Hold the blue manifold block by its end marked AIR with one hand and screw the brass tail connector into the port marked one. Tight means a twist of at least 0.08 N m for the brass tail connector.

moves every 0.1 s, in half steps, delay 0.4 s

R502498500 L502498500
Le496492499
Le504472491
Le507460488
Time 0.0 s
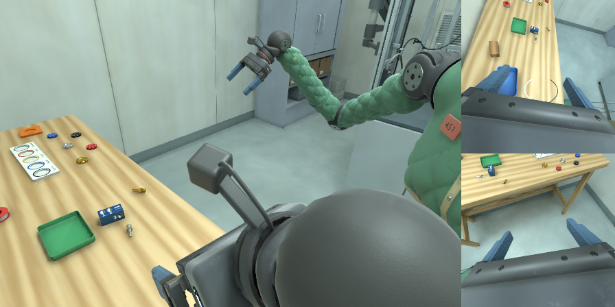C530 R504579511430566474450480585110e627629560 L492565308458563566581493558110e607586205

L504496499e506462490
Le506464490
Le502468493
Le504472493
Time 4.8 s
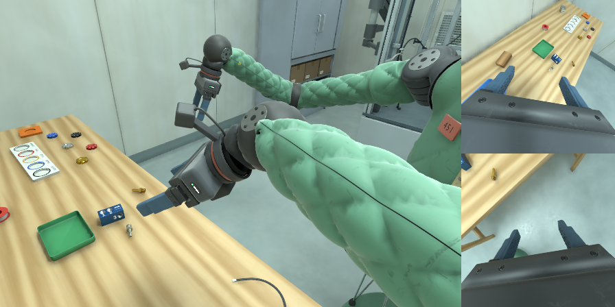C530 R470593476467594492469497595077e571602554 L470572344424559527533499594089e574533218

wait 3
R503494497 L503496497
L505496497
L505496497
R504496499
hold
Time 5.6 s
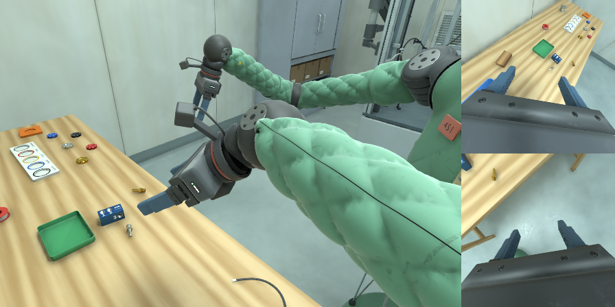C530 R470593476467594492469497595077e571602554 L470572344424559527533499594088e573533218

hold
Re494490500
Re499468513
Re501454520
Re501452520
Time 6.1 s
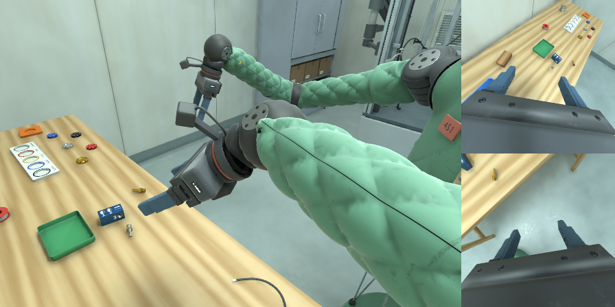C530 R471592476467594492468497595077e571602554 L470572343424559527533499594088e574533218

Re501452518
Re500454515
Re499456513
Re499458511
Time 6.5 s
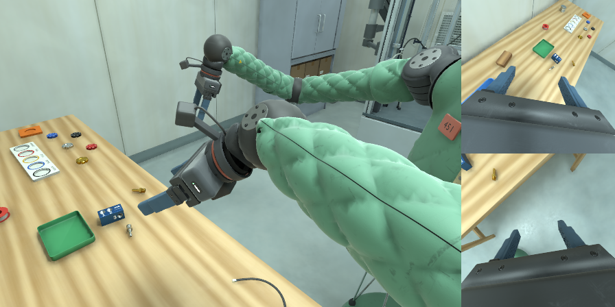C530 R470592476467594492469497595077e572595558 L470572343424559527533499594088e574533218

Re498460509
Re498462507
Re498462507
Re495466503
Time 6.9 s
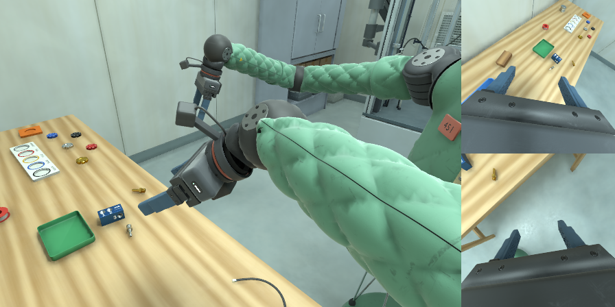C530 R470592476467594492469497595077e574583563 L470572344424559527533499594088e574533218

Re494468501
Re494466501
Re497466503
Re494468500
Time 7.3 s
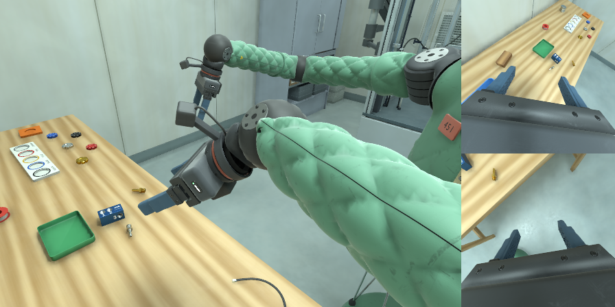C530 R471592476467594492469497595077e576573566 L470572344424559527533499594088e574533218

Re494468500
Re494470500
Re491470496
Re491468496
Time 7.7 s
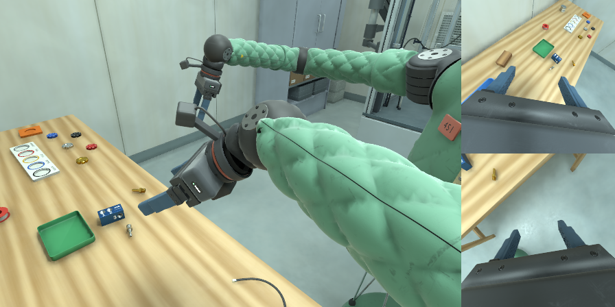C530 R471592476467594492469497595077e577565568 L470572344424559527533499594088e574533218

Re493470498
Re491472498
Re491468496 Le493504504
Re493472496
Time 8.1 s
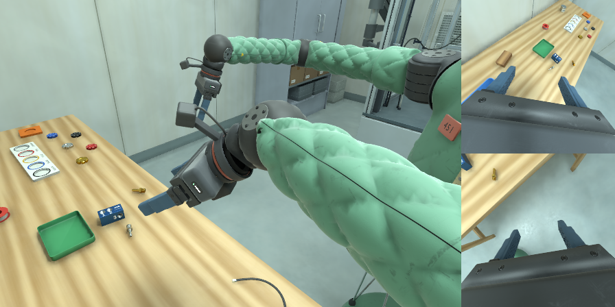C530 R471592476467594492469497595077e578557569 L470572344424559527533499594088e574533218

Re493476496
hold
hold
hold
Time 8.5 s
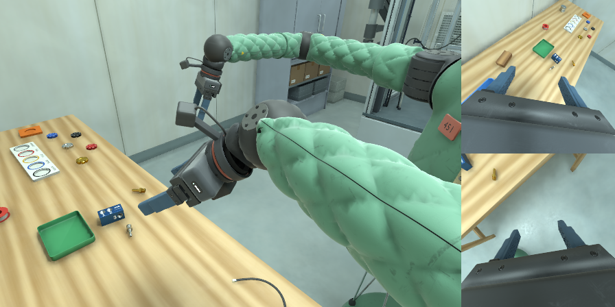C530 R471592476467594492469497595077e579550570 L470572344424559527533499594088e574533218

hold
R487502483500504494497 L491506515500492502497
R471510466503508487500 L478516536499482502493
R455520453503512481500 L464530554499474502500e407506573
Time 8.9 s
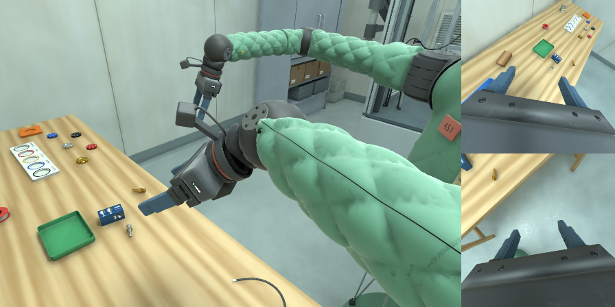C530 R471592476467594492469497595077e579547570 L470572343424559527533499594088e574533218

R444522442502514475487 L457536568499466504492e391512591
R443520436504514474500 L460542572500464506500e390520604
R447516435504514474494 L464544571500464506495e395522615
R448514433504514474500 L466548568500464506500
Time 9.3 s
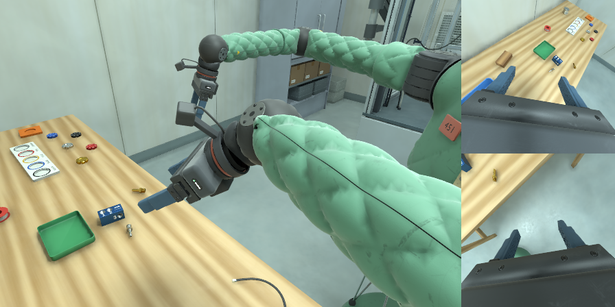C530 R467593473471595493471498596074e573547566 L468573347422559522527499596085e567534223

R448514433502514477493 L468550568499464504496
R446518433502512477500 L467556566499466504500
R444520434504512474494 L467558566497466505495e427546628
R446524431504514474500 L467562564499466504500e437546627
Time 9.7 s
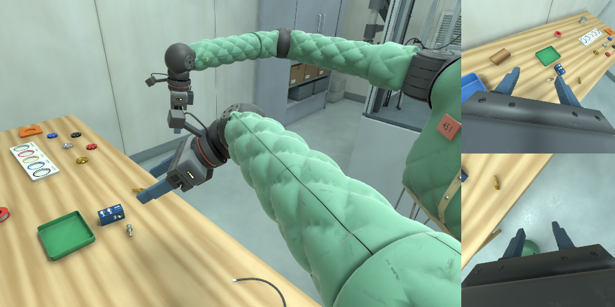C530 R454599460491600497482501598055e551545550 L458584363417556501501500600072e545537244

R449526437502514477494e427522380 L466562560499468504497e446542623
R451532436502514477500 L468568560499468504500
R454536439503512479497e459514420 L469568555499470504500e460488638
R469558452502508483500e455548394 L470576536499478504500e471486615
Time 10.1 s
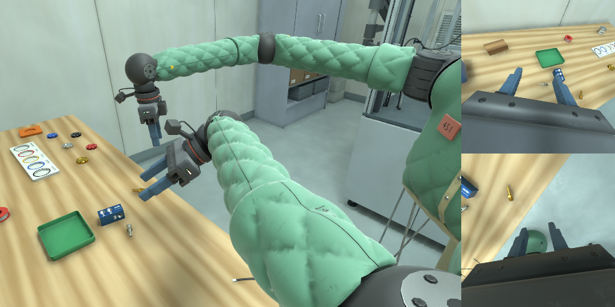C530 R441604445511599499492502600042e532546528 L450596378418553478474501597063e528545270

R482558471503506489500 L472560519499486504500e485510578
R497558480502504493500 L480562503500492500500e491516554
R504540493e490532468 L484542496502496500497e494514533
R506518499 L495516495
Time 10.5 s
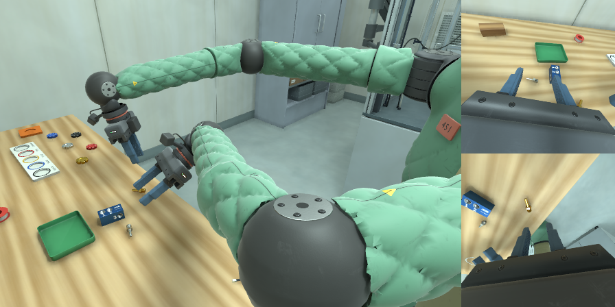C530 R430613432529596498503501600033e519550506 L442613391425551458452501588060e518549298

hold
R504498499 L503500497
hold
hold
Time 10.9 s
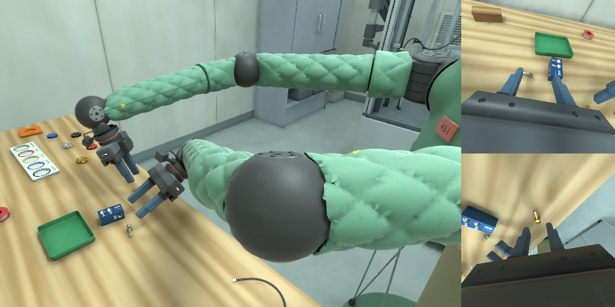C530 R427624427535594498506500600033e515558498 L436625394427550452445500584060e516548309

hold
hold
hold
R505508497500498500500
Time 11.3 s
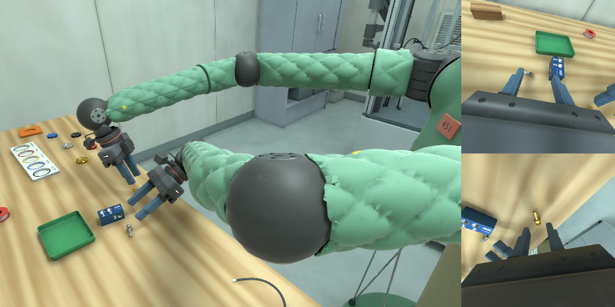C530 R428625428534594498506500600033e515558498 L436626393427550453445500584057e516549309

R509522496500496500497
R512532497500496500500
R512534499500496502500
R510528498
R507518496500498500500
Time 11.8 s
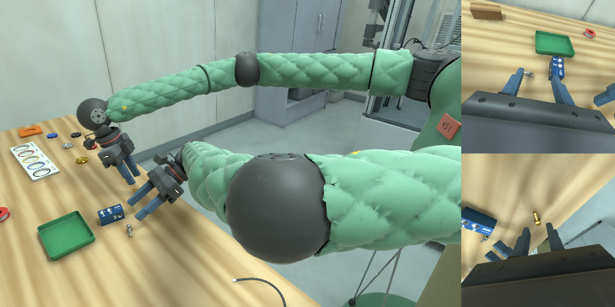C530 R428626427534594498505500600033e515558498 L436626393427550453445500584057e516549309

R507510496500498500500
R505504497
R504500499
R502498500500500500470
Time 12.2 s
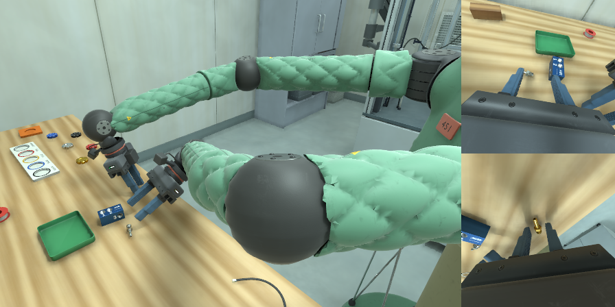C530 R430634427534594499503500600030e516562498 L436626393427550453445500584057e516549309

hold
hold
hold
hold
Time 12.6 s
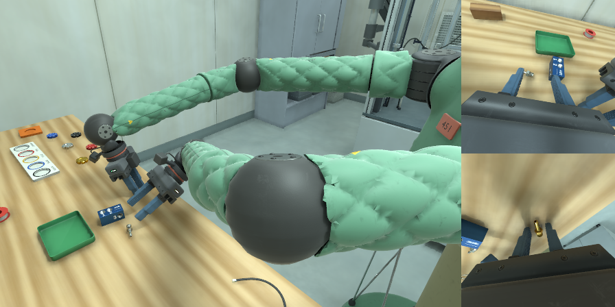C530 R430636427534594499502500600030e516563498 L436626393427550453445500584057e516549309

hold
hold
hold
R503474497495494503500
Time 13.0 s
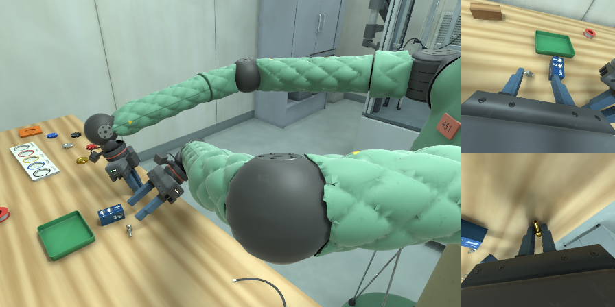C530 R430636427534594499502500600014e516563498 L436626393427550453445500584057e516549309

R501452496490490509500
R496450493484484512500
R491462490479478514500
R488476486477478514500
R488486484477478516500
R488490484477478516500
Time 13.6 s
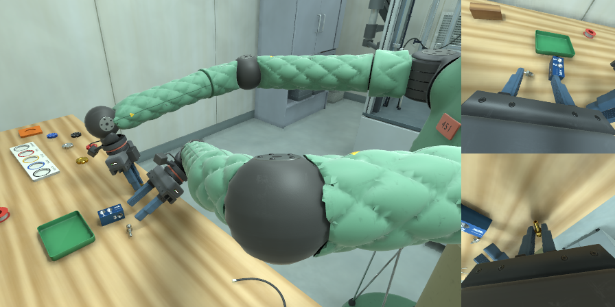C530 R430630427530595496496505600014e517561501 L436626393427550453445500584057e516549309

R490490484477476516500
R490488484477476516500
R490488484475478517500
R490488484475478517500
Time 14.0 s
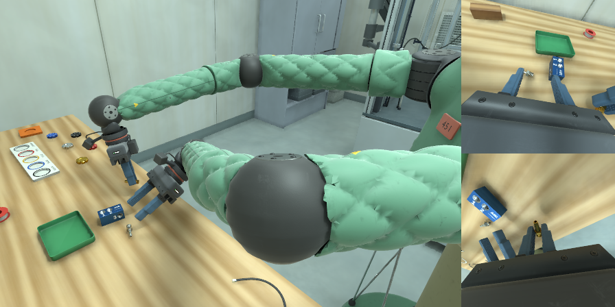C530 R427626424521597484477520595014e519561506 L436626393427550453445500584057e516549309

R490490486477478516500
R490488484477478516500
R490486484477476516500
R490488484477476516500
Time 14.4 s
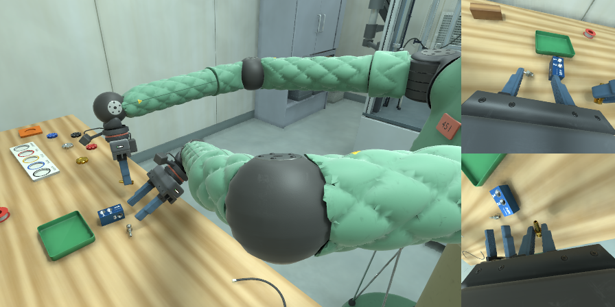C530 R424624421513594470458533584014e521564510 L436626393427550453445500584057e516549309

R490488484477478516500
R492490484477478516500
R494492485477478516500
R494492485477478516500
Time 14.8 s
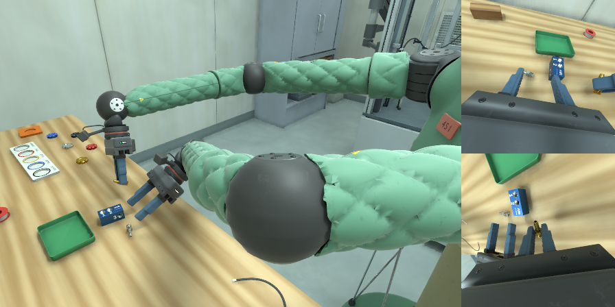C530 R421622418509589456439540569014e523569512 L436626393427550453445500584057e516549309

R496494483477476514500
R495496481477476516500
R495498481475478517500
R498498482475478517500
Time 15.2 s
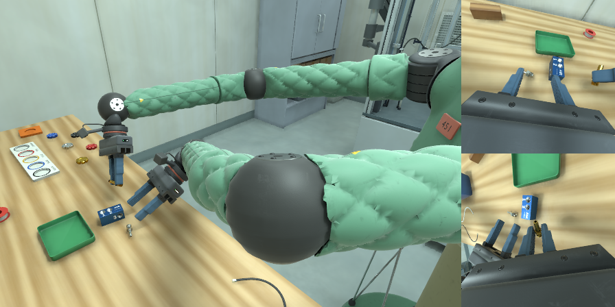C530 R419621415507582442424542550014e524575512 L436626393427550453445500584057e516549309

R498498484477476516500
R498498484477476516500
R499498482477478516500 L500496500
R499498482477478516500 L492496510
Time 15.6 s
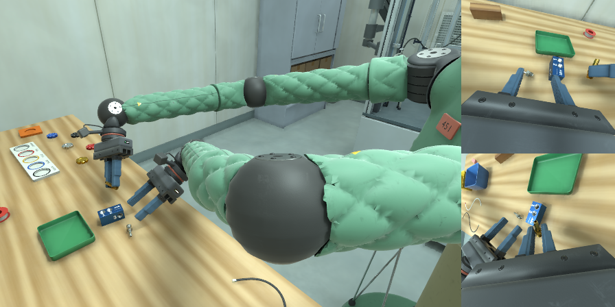C530 R417621411509571430412539527014e525582510 L436626393427550453445500584057e516549309

R498498484477478514500 L485496522500502500500
R498498484477476514500 L473500534
R499498486477476516500 L464504538498502500495
R500496485479478516500 L464514521
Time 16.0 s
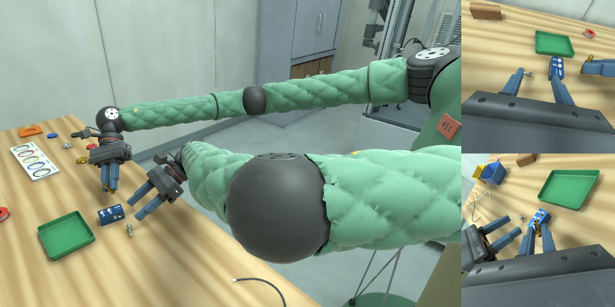C530 R416621408515559421405530505014e524588506 L435626394427550453445500584057e516549309

R500496485479478516500 L468522502500502500492
R500496484479478516500 L477520489
R500498485481480513500 L485516489
R501496489486486510500 L492510492
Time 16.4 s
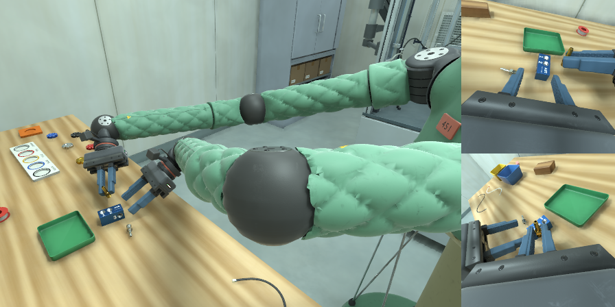C530 R415621405523547415403517483014e523594497 L428628401427550453446501584057e515551317

R502496493489490507500 L497504495
R503496497
R505496497499498502500
hold
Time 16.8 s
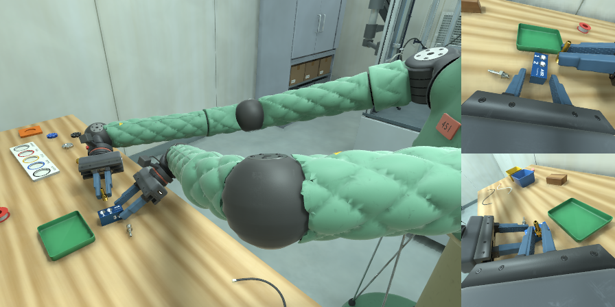C530 R415621402532536413406503466014e520596488 L423633400427550453447501585049e515555319

L501496498500500500460
R501496498 L501498498500500500460
L502498500500500502460
L502496500500500502460
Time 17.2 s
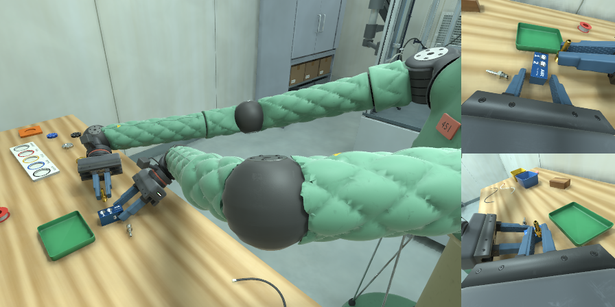C530 R415621402535534413407499463014e519596484 L423633399427550454447501585049e514555319

L502496500500500500490
L502496500500500500490
L504496499500500500490
R505496497 L506496499500506500500
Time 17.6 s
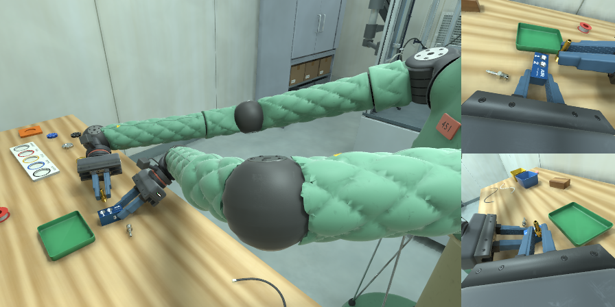C530 R415621401535534413407500463014e519596484 L423633399426549454447500585030e515556319

R509498494 L508496498500516500500
R512500491 L512496497500524500500
R512500489e490498469 L514496499502528500500e504492468
R512500489e492498475 L515496500502530500500
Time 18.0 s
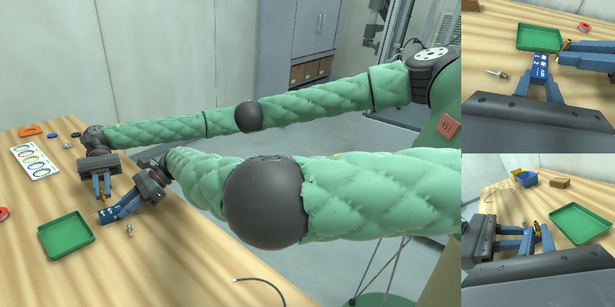C530 R415621401535534413407500463014e519596484 L423633399426550454447500585030e515556320

R512502489 L513496501500530500500
R510502491 L510498500500526500500
R509498494 L508496500500518500500
hold
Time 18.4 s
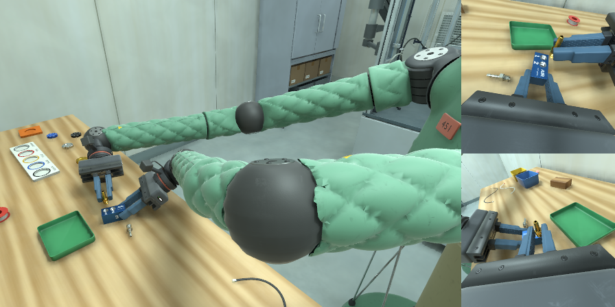C530 R416622400535534413407500463014e519597485 L425633400419550469464500593030e515552312

hold
hold
hold
hold
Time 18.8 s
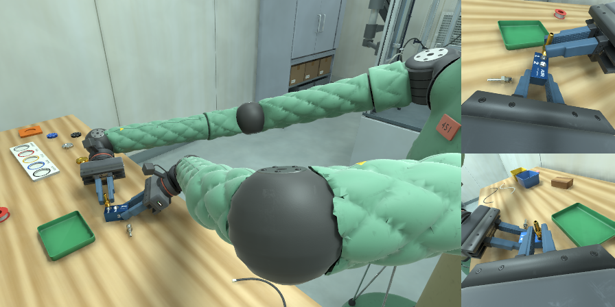C530 R418623398535534413407500463014e520598487 L427633400415550483480500598030e516550304

L501496496
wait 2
L502496500
hold
R503498497
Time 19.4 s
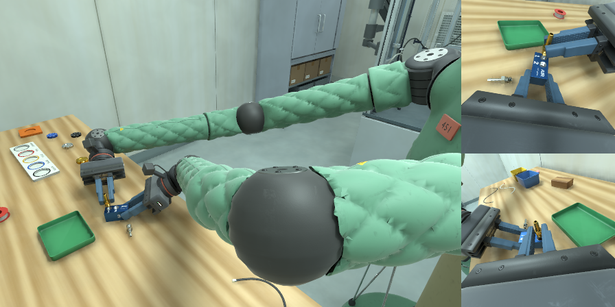C530 R418623398535534413407500463014e520598487 L427633400415550482480500598030e517549304

R505502497502500500500
R506504499
R506504499
R504504499
R504502499
R504502499
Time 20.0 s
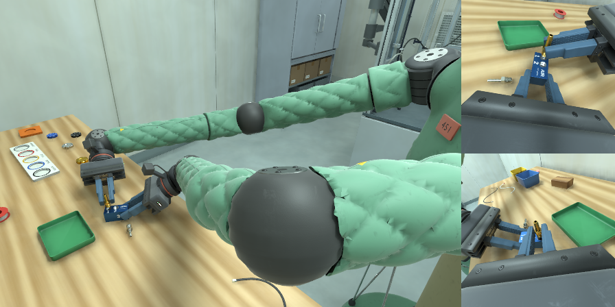C530 R418623398535535413407500463014e520598487 L426633400415550482480500598030e516550304

R504502499
hold
R503500497
hold
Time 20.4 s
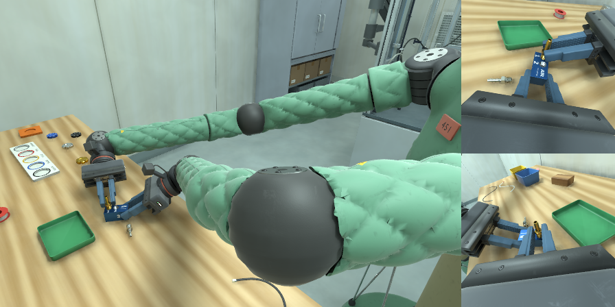C530 R418625398535535413407500463014e520599487 L427633400415550482480500598029e516550304

hold
R503502497502516501500
R501500498502532501500
R502500501500536500500
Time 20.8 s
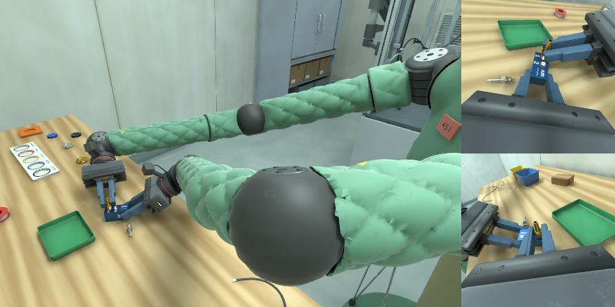C530 R418625398535534413407500463014e520599486 L427633400416551482480500598030e516550304

R502500501500536500500 L502496501
R502500500502534500500
R502500500502534500510 L501496498
R504500499500520498509 L501496498
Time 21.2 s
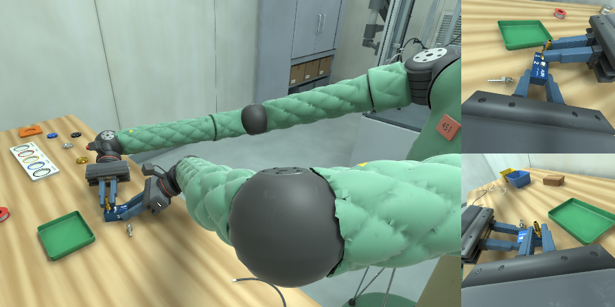C530 R418626398520535409402500478014e524602494 L426633400415550483480500598030e517550303

R504500499500506498500
hold
R503494497504498501500 L501496498
R503494497516494504500
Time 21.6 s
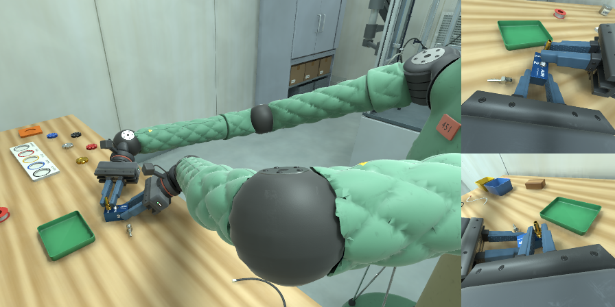C530 R418626398497535406400499503016e532607507 L427633400415550483480500598030e517550303

R502494500526490506500
R502494500531486509500 L504496499
R502496500533486508500
R502496500533486508500 L502496500
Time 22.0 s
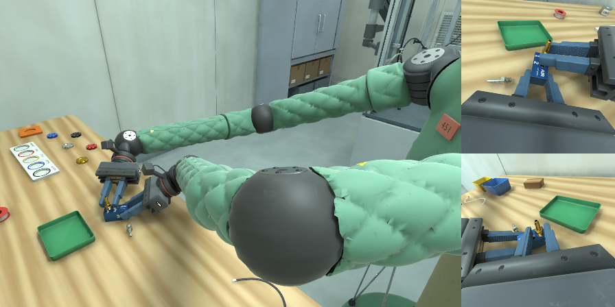C530 R418626398497537407400499503023e533607508 L426633400415550482480500598030e516550304

R502496500533486508500
R502494500535486508500
R504494499533488508500
R504496499533488508500
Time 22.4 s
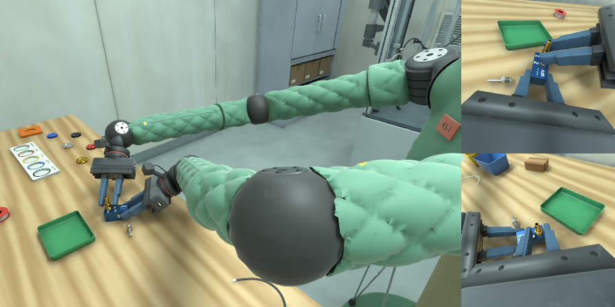C530 R418626398503557418400494493023e528597507 L426633400415550482480500598030e517550304

R502496500533486508500
R502496500533486508500
R504498499533486508500
R503496497533486508500
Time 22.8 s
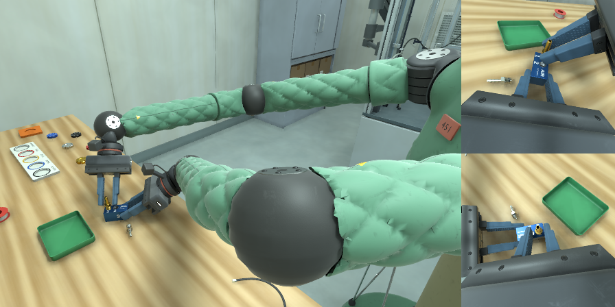C530 R418626398506576435402492481023e523587503 L426633400415550482480500598030e516550304

R502496500533486510500
R502498501533486510500
R504498499533486508500
R504496499533486508500
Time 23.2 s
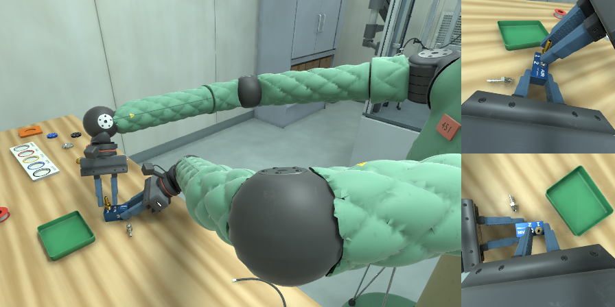C530 R418626399507590457406492468023e518577498 L426633400415550482480500598030e516550304

R502496501533488508500
R502496500529490507500
R502498500520492505500
R504496499511494503500
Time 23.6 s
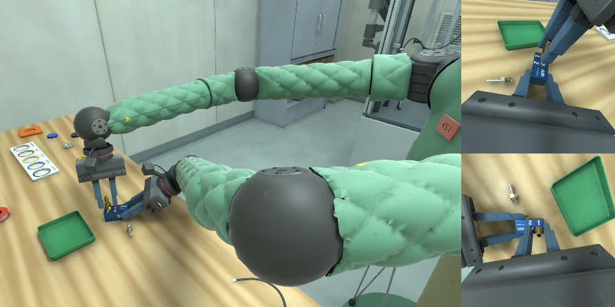C530 R418626399504598481410495457023e514569492 L426633400415550482480500598030e516550304

R504496499504498501500
hold
R501498498500500500476
hold
